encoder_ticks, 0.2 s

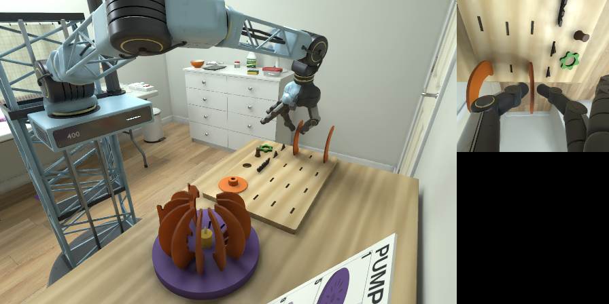R joints 3 69 75 86 -57 67 -115, 634 516 132, -12 23 -97, -98 -17 8, 14, tips 0 -20 176, 30 119 162, 0 18 178, -30 125 157. Torso joints 507. Camera 1031 -283 475, -60 66 -46, 74 67 -1
2080,2829,2905,3022,1405,2811,740,14,0,-20,176,30,119,162,0,18,178,-30,125,157,507

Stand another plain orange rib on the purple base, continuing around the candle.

2079,2833,2899,3023,1402,2804,740,15,0,-19,176,30,124,156,0,18,178,-30,124,158,507
